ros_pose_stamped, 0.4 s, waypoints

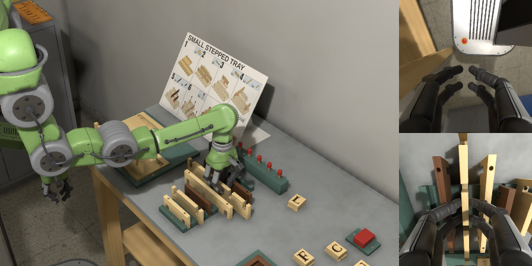R 582 -206 855, 0 0 -100, -97 -26 0, 8, tips 18 -12 147, 18 12 147, -18 12 147, -18 -12 147. L 135 194 631, 0 0 -100, -100 0 0, 9, tips 18 13 147, 18 -12 146, -18 -12 147, -18 13 146. Base. Camera 27 -1282 1980, 33 72 -61, 91 -41 0
right_pose: {position: {x: 0.5818, y: -0.2064, z: 0.8551}, orientation: {x: 0.794, y: -0.608, z: -0.001, w: 0.000}}
right_gripper: {position: 0.0080}
right_thumb: {thumb_x: 0.0184, thumb_y: -0.0121, thumb_z: 0.1465}
right_index: {index_x: 0.0184, index_y: 0.0118, index_z: 0.1466}
right_middle: {middle_x: -0.0184, middle_y: 0.0120, middle_z: 0.1467}
right_ring: {ring_x: -0.0184, ring_y: -0.0120, ring_z: 0.1466}
left_pose: {position: {x: 0.1346, y: 0.1943, z: 0.6305}, orientation: {x: 0.708, y: -0.706, z: 0.000, w: 0.000}}
left_gripper: {position: 0.0094}
left_thumb: {thumb_x: 0.0184, thumb_y: 0.0130, thumb_z: 0.1467}
left_index: {index_x: 0.0184, index_y: -0.0124, index_z: 0.1463}
left_middle: {middle_x: -0.0184, middle_y: -0.0124, middle_z: 0.1466}
left_ring: {ring_x: -0.0184, ring_y: 0.0129, ring_z: 0.1464}
base: {forward: 0.0000, left: 0.0000, turn_left: 0.000}

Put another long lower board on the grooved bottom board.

right_pose: {position: {x: 0.5818, y: -0.2062, z: 0.8662}, orientation: {x: 0.794, y: -0.608, z: -0.001, w: 0.000}}
right_gripper: {position: 0.0000}
right_thumb: {thumb_x: 0.0184, thumb_y: 0.0026, thumb_z: 0.1387}
right_index: {index_x: 0.0184, index_y: -0.0107, index_z: 0.1349}
right_middle: {middle_x: -0.0184, middle_y: -0.0125, middle_z: 0.1342}
right_ring: {ring_x: -0.0184, ring_y: 0.0118, ring_z: 0.1347}
left_gripper: {position: 0.0096}
left_thumb: {thumb_x: 0.0184, thumb_y: 0.0129, thumb_z: 0.1467}
left_index: {index_x: 0.0184, index_y: -0.0127, index_z: 0.1464}
left_middle: {middle_x: -0.0184, middle_y: -0.0127, middle_z: 0.1467}
left_ring: {ring_x: -0.0184, ring_y: 0.0125, ring_z: 0.1470}
base: {forward: 0.0000, left: 0.0001, turn_left: 0.000}
